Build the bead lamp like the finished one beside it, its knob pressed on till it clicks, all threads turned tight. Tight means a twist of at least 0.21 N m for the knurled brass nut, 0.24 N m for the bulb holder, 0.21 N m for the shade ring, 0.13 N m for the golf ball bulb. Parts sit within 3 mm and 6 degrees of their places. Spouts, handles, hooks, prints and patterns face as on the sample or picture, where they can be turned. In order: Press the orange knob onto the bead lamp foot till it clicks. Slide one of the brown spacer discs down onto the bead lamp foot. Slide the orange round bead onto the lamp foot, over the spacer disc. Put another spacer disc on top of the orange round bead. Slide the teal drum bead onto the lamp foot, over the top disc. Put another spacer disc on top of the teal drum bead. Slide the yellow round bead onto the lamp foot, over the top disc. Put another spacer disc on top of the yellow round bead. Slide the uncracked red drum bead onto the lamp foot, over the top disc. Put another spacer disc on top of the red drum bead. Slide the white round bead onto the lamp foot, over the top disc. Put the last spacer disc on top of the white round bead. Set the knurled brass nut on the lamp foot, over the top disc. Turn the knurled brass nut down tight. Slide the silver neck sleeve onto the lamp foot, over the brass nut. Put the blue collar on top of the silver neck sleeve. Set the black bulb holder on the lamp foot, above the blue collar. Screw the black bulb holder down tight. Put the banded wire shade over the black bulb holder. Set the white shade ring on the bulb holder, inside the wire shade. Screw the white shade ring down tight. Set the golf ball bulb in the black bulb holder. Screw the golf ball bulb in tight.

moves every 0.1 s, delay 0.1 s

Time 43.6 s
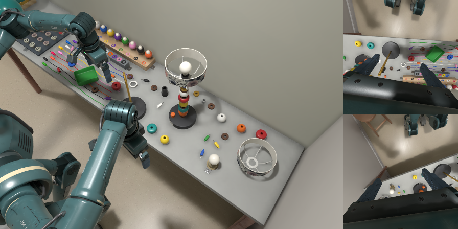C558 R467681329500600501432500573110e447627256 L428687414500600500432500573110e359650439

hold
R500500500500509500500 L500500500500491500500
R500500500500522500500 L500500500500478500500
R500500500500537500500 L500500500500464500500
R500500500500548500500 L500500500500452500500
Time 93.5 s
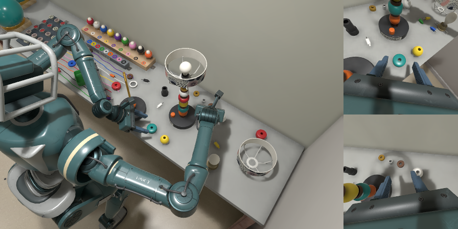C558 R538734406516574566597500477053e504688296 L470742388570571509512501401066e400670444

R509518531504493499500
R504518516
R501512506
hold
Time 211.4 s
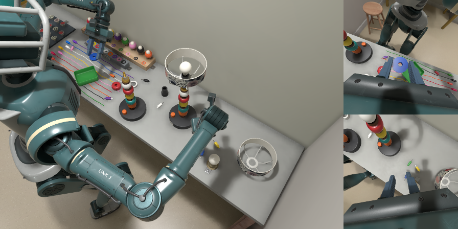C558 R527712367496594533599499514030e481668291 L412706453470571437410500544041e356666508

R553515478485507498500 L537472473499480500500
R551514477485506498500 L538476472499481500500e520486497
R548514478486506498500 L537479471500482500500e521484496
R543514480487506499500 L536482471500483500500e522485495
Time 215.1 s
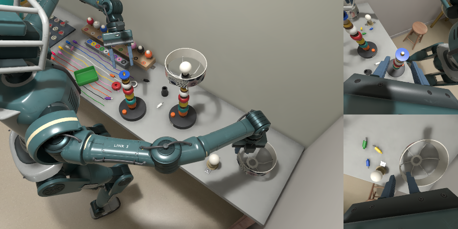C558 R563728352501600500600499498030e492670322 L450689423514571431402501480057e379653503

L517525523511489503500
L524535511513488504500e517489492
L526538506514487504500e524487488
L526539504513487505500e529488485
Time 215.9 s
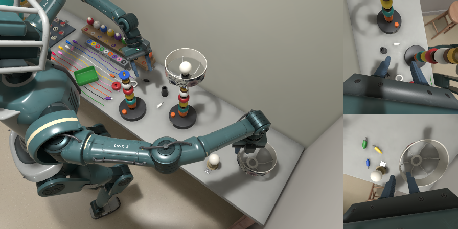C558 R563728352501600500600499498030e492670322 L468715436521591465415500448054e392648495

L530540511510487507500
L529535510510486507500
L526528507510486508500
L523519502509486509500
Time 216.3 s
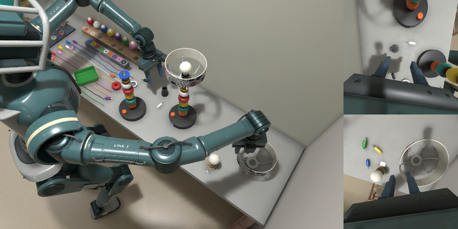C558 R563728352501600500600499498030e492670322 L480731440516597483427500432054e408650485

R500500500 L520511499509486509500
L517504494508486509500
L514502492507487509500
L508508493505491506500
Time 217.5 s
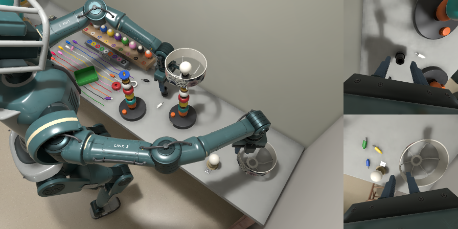C558 R563728352501600500600499498030e492670322 L490739438500600500447500415054e425658465

L496527503e502510499
L497527503e501510499
L498522501e501510499
L499517500e502509498
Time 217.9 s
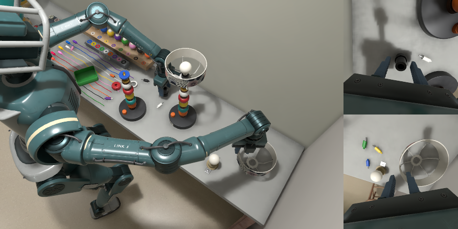C558 R563728352501600500600499498030e492670322 L488750439500600500447500415054e425662465

L500510500e501506499
Le500502500
hold
L500500501501500500473
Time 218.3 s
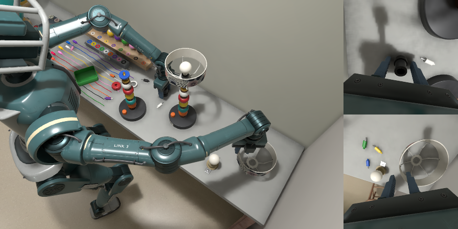C558 R563728352501600500600499498030e492669322 L488754439500600500446500416054e426665465

hold
hold
hold
hold
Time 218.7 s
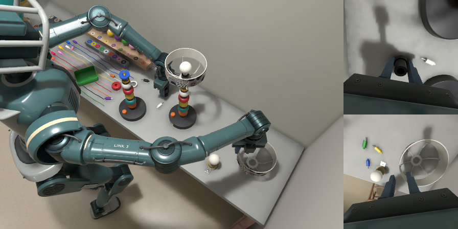C558 R563728352501600500600499498030e492669322 L488754439500600501446501416034e426664464

hold
hold
L500500499500499500504
hold
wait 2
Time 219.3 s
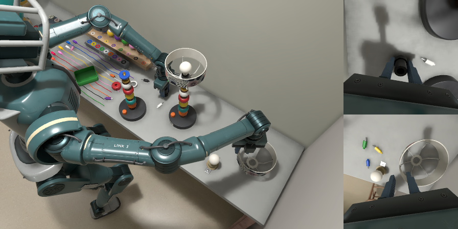C558 R563728352501600500600499498030e492669322 L488754439500600501447501415034e426664464

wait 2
L499488500
L499475501
L495461501499496499500
L490453500499491499500
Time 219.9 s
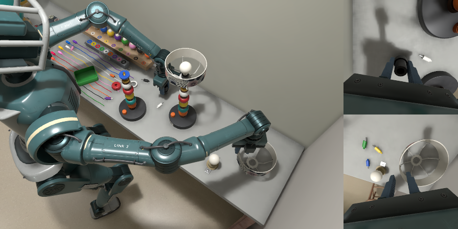C558 R563728352501600500600499498030e492669322 L488747439501600501448501415034e425661465

L486448501499488498500
L484448501499486498500
L482449501499485498500
L481449500499484498500
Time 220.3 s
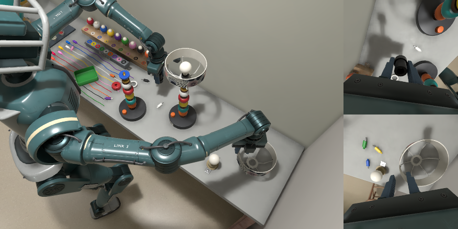C558 R563728352501600500600499498030e492669322 L482726439504600500464501407034e418646471

L479449498499484499500
L477450496499485499500e473465501
L475452494500485500500
L472454490500485500500
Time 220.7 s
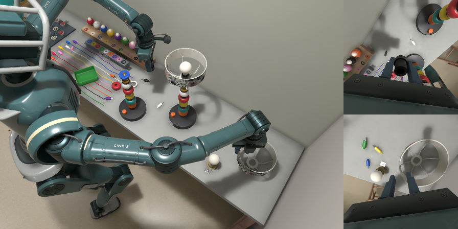C558 R563728352501600500600499498030e492670322 L473704438507600500486501401034e407631474

L469458485500486501500
L466463480500488503500
L463469475500489504500
L462476470499490504500
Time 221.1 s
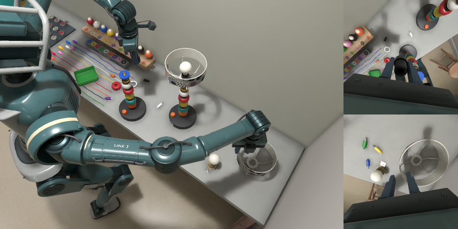C558 R563728352501600500600499498030e492670322 L459688432505600501506501400034e396619472

L462485467499490504500e484480485
L467493467499491503500
L477502472500493502500
L488508480500495501500
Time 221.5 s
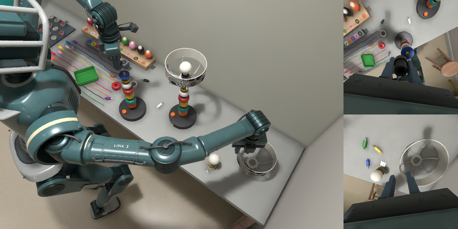C558 R562728352501600500600499498030e492670322 L445682418501600500520500402034e388610466

L496508490
hold
hold
hold
L509500501
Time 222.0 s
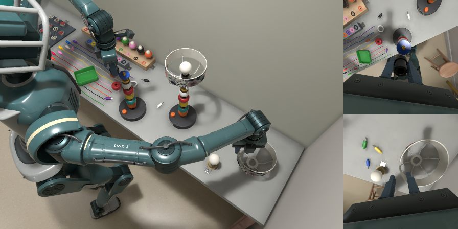C558 R563728352501600500600499498030e492670322 L443685414500600500523500403034e389609463

L517500503
L520501504
L518503504500500499500
L511505503
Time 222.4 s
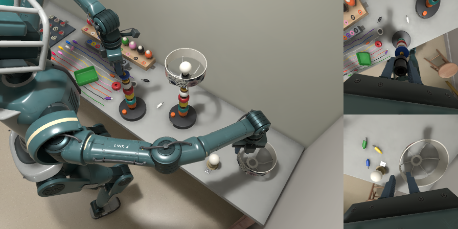C558 R563728352501600500600499498030e492670322 L448685415500600500523500403034e393611463

L504507501
L500508500
L500507500
L500504500
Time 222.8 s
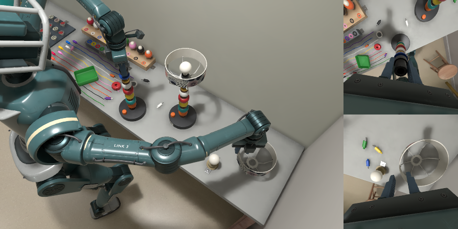C558 R563728352501600500600499498030e492670322 L451687416501600500523500403034e395612463

hold
hold
hold
L501501500
L501502500
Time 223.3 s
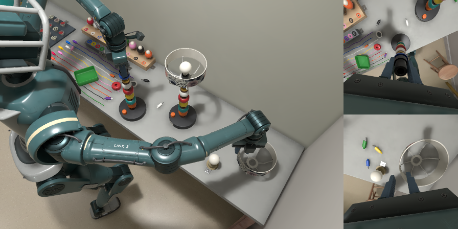C558 R563728352501600500600499498030e492670322 L451689416501600500523500403034e395612463

L501502500
hold
hold
L501501500500513500490
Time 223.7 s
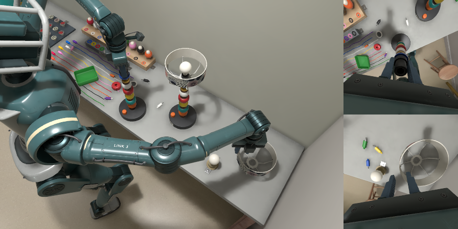C558 R562728352501600500600499498030e492670322 L451689416501600501523500403034e395612463

L501501500500527500500
L501500500500540500500e507511511
L501500500500548500500
L501500500500552500500
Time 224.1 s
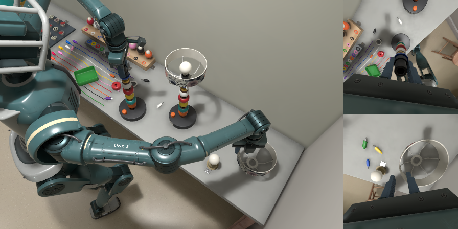C558 R562728352501600500600499498030e492670322 L451689416501600501481501402034e397615466

L501500500500553500500
L501500500500554500500e509516511
L501500500500554500500
L500500500500553500500
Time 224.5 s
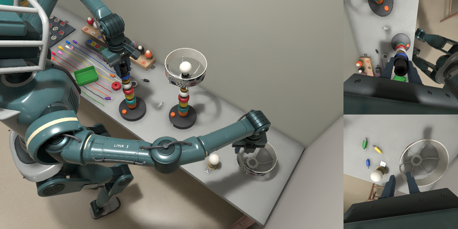C558 R562728352501600500600499498030e492670322 L451689416501600500418501442034e401622471

L500500500500553500500
L500500500500554500500e507515507
L500500500500553500500
L500500500501553500500
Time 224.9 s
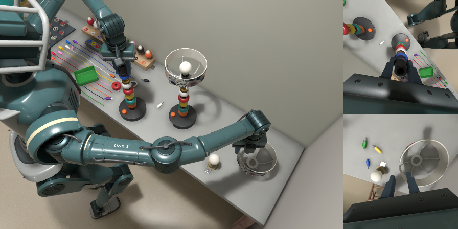C558 R563728352501600500600499498030e492670322 L451689416501600500401501515034e404629475

L500500500501553500500
L500500500500553500500e506513504
L500500500500553500500
L500500500501553500500
